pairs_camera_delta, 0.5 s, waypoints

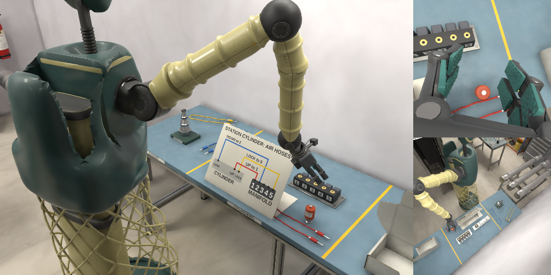R 443 145 1471, 59 61 53, 26 48 -84, 64. Base. Camera 1099, -3 -86 -50

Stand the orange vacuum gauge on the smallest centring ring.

position x=-26 y=+102 z=+12 rotation rx=+0.4 ry=+5.3 rz=+2.6
